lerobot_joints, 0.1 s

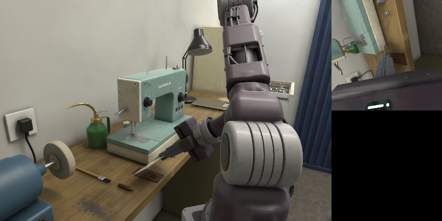R joints 19 47 -14 135 107 60 -86, 467 23 65, 57 51 -64, -50 -41 -77, 0. Camera -117 195 406, 91 -27 -31, -27 -96 3
{"j1.pos": 19.1, "j2.pos": 46.9, "j3.pos": -14.3, "j4.pos": 135.2, "j5.pos": 107.4, "j6.pos": 60.2, "j7.pos": -85.9, "grip.pos": 0}

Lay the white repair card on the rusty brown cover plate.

{"j1.pos": 19.0, "j2.pos": 47.8, "j3.pos": -14.1, "j4.pos": 134.7, "j5.pos": 107.9, "j6.pos": 60.4, "j7.pos": -86.3, "grip.pos": 0}
